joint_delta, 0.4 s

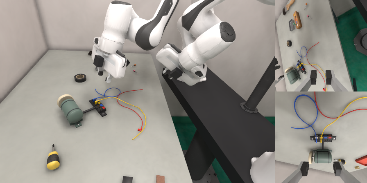R joints 31 14 -5 125 3 23 -2, 611 -88 148, 26 13 -96, -44 90 0, 49. L joints 64 4 5 136 122 -9 4, 336 -60 158, 33 -49 -81, -77 35 -53, 18. Camera 633 508 514, -22 -77 -60, -97 22 8

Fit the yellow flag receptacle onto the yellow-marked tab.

done
